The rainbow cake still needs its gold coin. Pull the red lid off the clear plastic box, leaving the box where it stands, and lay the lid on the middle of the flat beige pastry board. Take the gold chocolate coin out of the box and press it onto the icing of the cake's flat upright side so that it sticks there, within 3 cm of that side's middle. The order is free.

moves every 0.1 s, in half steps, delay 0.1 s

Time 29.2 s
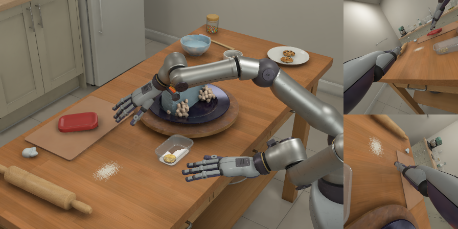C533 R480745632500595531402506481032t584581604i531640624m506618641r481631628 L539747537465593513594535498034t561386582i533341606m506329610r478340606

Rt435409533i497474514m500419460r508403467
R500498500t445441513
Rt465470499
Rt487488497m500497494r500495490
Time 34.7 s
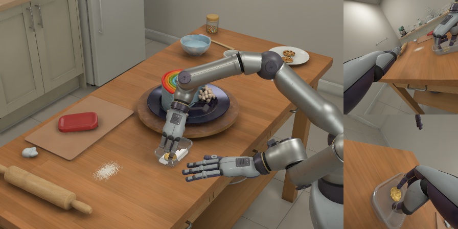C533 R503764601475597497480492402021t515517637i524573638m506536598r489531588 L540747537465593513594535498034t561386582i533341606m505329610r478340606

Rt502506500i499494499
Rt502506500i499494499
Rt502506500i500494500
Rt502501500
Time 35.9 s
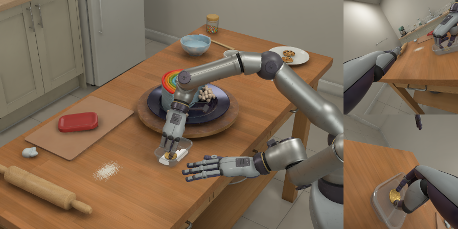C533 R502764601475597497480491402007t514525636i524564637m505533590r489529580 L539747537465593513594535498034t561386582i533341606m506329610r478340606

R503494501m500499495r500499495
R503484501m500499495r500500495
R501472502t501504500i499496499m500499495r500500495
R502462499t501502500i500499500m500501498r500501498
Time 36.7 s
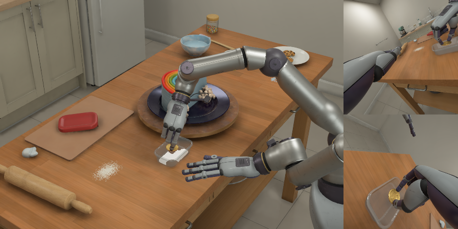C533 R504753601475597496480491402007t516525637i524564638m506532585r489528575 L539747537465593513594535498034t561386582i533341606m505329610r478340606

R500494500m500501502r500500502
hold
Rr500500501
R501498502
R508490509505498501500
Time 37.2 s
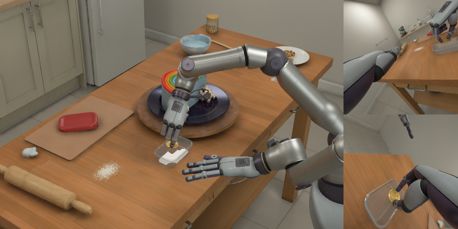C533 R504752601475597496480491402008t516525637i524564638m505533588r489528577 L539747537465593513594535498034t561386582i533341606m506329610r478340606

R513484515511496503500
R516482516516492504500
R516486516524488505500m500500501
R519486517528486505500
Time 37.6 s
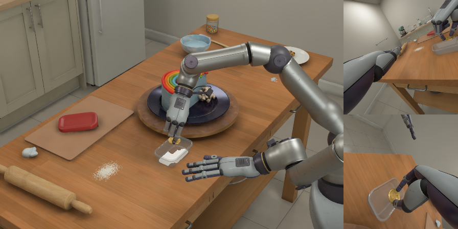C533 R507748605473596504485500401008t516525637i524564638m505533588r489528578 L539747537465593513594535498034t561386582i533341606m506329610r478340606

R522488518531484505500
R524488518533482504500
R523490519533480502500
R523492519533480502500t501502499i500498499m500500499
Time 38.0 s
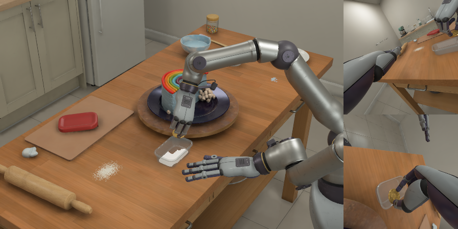C533 R511746610468592522497523403008t516525637i524564638m506533589r489528578 L539747537465593513594535498034t561386582i533341606m506329610r478340606

R523492519533480502500t501503499i500497499m500500498r500500499
R524492518532480503500m500499497r500500498
R523494517531480501500t500505499i499496498m500499496r500500496
R523496519532480500500t500504500i500496499m500499496r500500496
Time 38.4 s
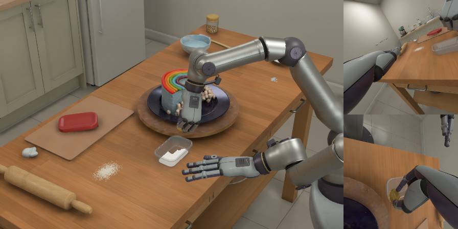C533 R516744614462584538511545412007t517525636i524564637m506533586r489528576 L539747537465593513594535498034t561386582i533341606m506329610r478340606

R522498518532480500500t500503500i500497499m500500498r500500498
R522496518531480498500t500501500i500499500m500500501r500500501
R520496519531480498500m500501503r500500503
R521498520530478499500m500501503r500500503
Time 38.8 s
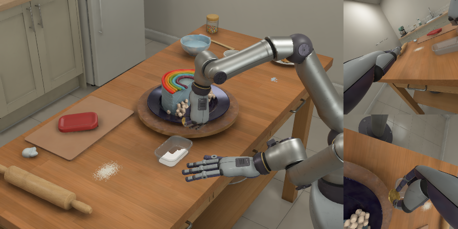C533 R521743619455573551524565428007t516525637i524564637m506532584r489528574 L539747537465593513594535498034t561386582i533341606m506329610r478340606

R523498519529478497500m500500503r500500503
R520498519530478496500m500500502
R521498520530478496500
R521500520529478497500
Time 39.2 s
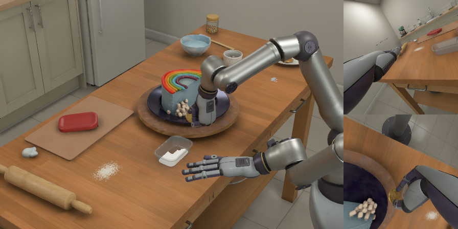C533 R525742624447562558536578449007t516525637i524564638m506533588r489528578 L539747537465593513594535498034t561386582i533341606m506329610r478340606

R522500522529476497500
R522500522529476497500
R520500523529476495500
R521500525528476496500
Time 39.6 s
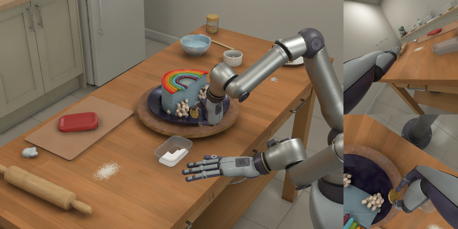C533 R529742628439552560544585472007t516525637i524564638m505533588r489528578 L539747537465593513594535498034t561386582i533341606m506329610r478340606

R521500525528476496500
R520500527528478496500
R521502529528476496500
R522502531528476496500
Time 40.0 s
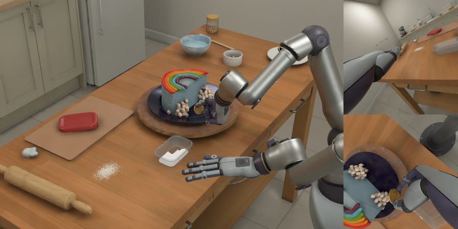C533 R533741635429540557550586502007t516525637i524564638m506533588r489528578 L539747537465593513594535498034t561386582i533341606m505329610r478340606

R522502531529476495500
R521504536527476494500
R521504541527476494500
R521506545527478494500
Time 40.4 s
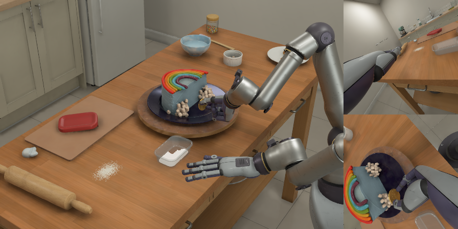C533 R538741642420532550551581529007t516525637i524564638m505533588r489528578 L539747537465593513594535498034t561386582i533341606m505329610r478340606

R519508549528478493500
R514510557528480493500
R509514560526484492500
R498518561518492494500
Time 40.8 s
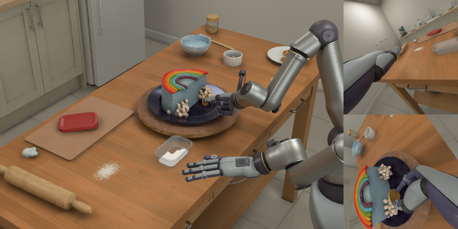C533 R541743652414527544549571551007t516525637i524564638m506533588r489528578 L539747537465593513594535498034t561386582i533341606m505329610r478340606

R486522556510502497500t501502500i500498499
R476522546503508498500t500501500
R475516533502508499500t500502499
R485510518t500501500i500499500r500500499
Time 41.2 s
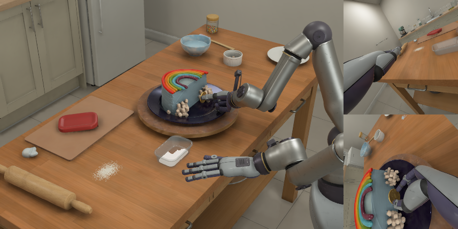C533 R538747665415527546551564557008t516524637i524564637m506533588r489528578 L539747537465593513594535498034t561386582i533341606m505329610r478340606

hold
Rt500502500r500501501
Ri500498499m500500499r500501501
R500500500t501504499i500496498m500500498r500501499
R494496501m500499496r500500497
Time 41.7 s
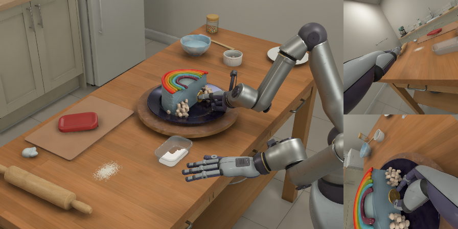C533 R537748666416527547552564557007t516525637i524564637m505533588r489528577 L539747537465593513594535498034t561386582i533341606m506329610r478340606

R487492505500498500500t501505499i500495498m500499495r500500496
R483490510501496502500t501503500i500497500
R479490512501496502500t500501500i500499500m500500501r500500501
R477494513m500501503r500500503
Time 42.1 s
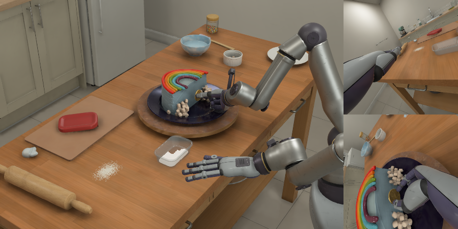C533 R534747668415526546551564558007t517525637i524564637m506532583r489528573 L539747537465593513594535498034t561386582i533341606m506329610r478340606

R480498514m500501504r500500504
R484500512m500501503
R486500508r500500502
R489500509m500500502
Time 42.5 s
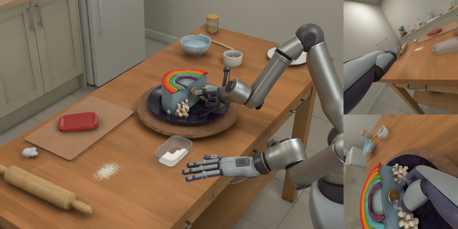C533 R529746670415526545550564558008t516524637i524564637m506533587r489528577 L539747537465593513594535498034t561386582i533341606m505329610r478340606

R492500507
Rr500500501
Ri500499500
Rt501503499i500498499m500500499r500500499
Rt501504499i500497499m500500498r500500498
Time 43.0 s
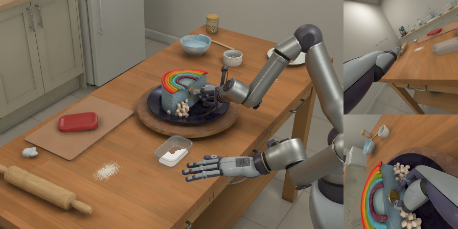C533 R528746671415526545550564558008t516524637i524564637m506533588r489528578 L539747537465593513594535498034t561386582i533341606m505329610r478340606

R497498502t501505499i500496499m500499496r500500496
R495498503t501506499i500495498m500499495r500500496
R491500505m500499495r500500496
R490500506i500495498m500500496r500500497
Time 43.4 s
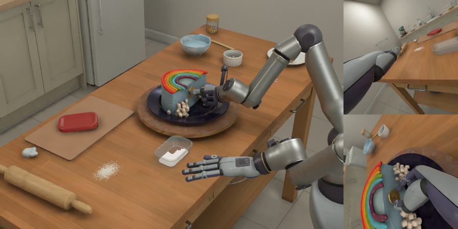C533 R528746672415526545550564558007t516524636i524564637m505532583r489528573 L539747537465593513594535498034t561386582i533341606m505329610r478340606

R491500505m500500497r500500497
R495500503
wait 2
Rt501505499i500497499r500500501
Rt501502500i501504501m500501508r500500508
Rt500499500i501513501m500504512r500502515
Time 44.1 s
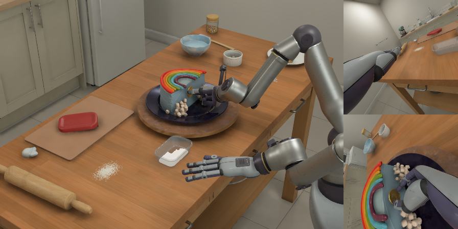C533 R527746672415526545550564558007t516525636i524564637m505532580r489528571 L539747537465593513594535498034t561386582i533341606m506329610r478340606

Rt500498500i501515501m500504516r500503515
Rt500497501i501515501m500503512
Rt501497501i501506500
R498500501t501497501i500502500r500500501
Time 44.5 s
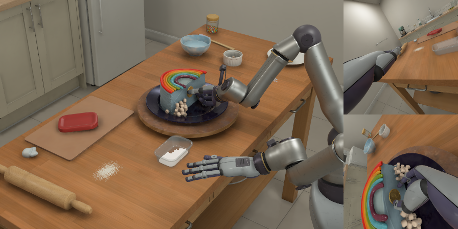C533 R527746672415526545550564558017t516524636i525579638m505536598r489531588 L539747537465593513594535498034t561386582i533341606m506329610r478340606

hold
Rt501497501i500501501
hold
Ri500502501
Rt502498500
Ri500502500
hold
R501498497i500502500
R509496492
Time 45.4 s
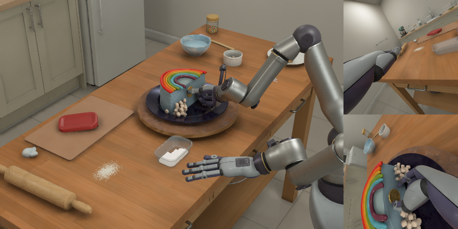C533 R527746672415526545550564558020t516522637i525580638m506536599r489531588 L539747537465593513594535498034t561386582i533341606m506329610r478340606

R518494487t501500500i500500499
R523494484t499501500i500499500
R530492480
R534490476
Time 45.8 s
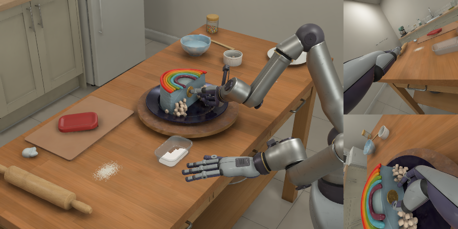C533 R530745670415526545550564558021t518521637i525580638m505536599r489531588 L539747537465593513594535498034t561386582i533341606m505329610r478340606

R538488474
R536488475t500501500
R527492480
R513496490
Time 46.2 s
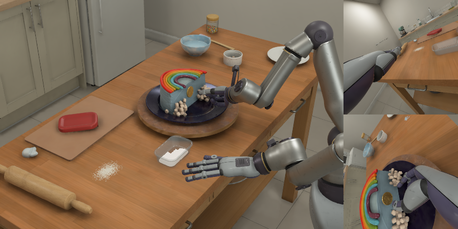C533 R539742664414526545550564558020t517522637i525580638m505536599r489531588 L539747537465593513594535498034t561386582i533341606m505329610r478340606

hold
hold
hold
R514488492t500495500i501505500
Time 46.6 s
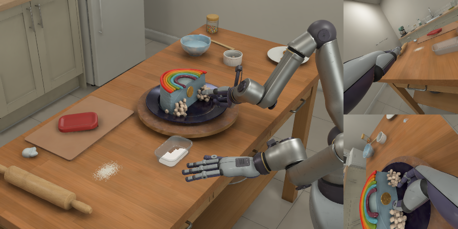C533 R540742663415526545550564558019t517522637i525580638m505536599r489531588 L539747537465593513594535498034t561386582i533341606m506329610r478340606

R528472481t500489500i501510500
R536462475t500485500i502515500
R538458474t500483500i502516500
R540456473t500483500i502517500
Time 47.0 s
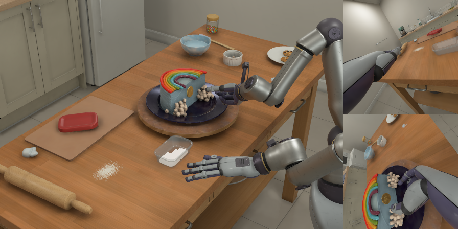C533 R546735659415526545550564558038t517510637i526593639m505536599r489531588 L539747537465593513594535498034t561386582i533341606m506329610r478340606

R538460474t500483499i502517499
R534464476t500486498
R526470481i501507499
R515484489t500497499
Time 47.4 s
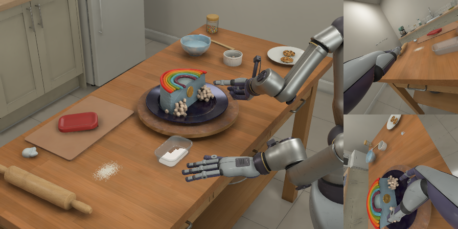C533 R554727653415526545550564558068t517489636i528612638m505536599r489531588 L539747537465593513594535498034t561386582i533341606m506329610r478340606

hold
hold
hold
hold
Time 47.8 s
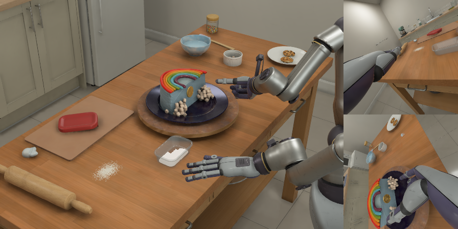C533 R555726652415526545550564558071t517488636i528614637m505536599r489531588 L539747537465593513594535498034t561386582i533341606m506329610r478340606

hold
hold
hold
hold
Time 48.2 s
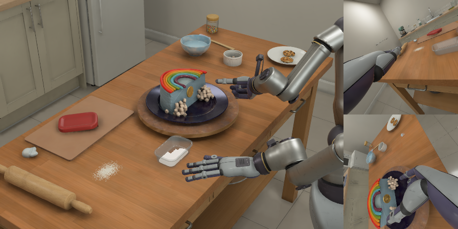C533 R555726652415526545550564558071t517488635i528614637m505536599r489531588 L539747537465593513594535498034t561386582i533341606m506329610r478340606

hold
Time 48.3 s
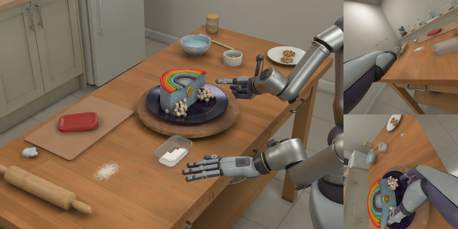C533 R555726652415526545550564558071t517488635i528614637m505536599r489531588 L539747537465593513594535498034t561386582i533341606m505329610r478340606

hold
hold
hold
hold
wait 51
done
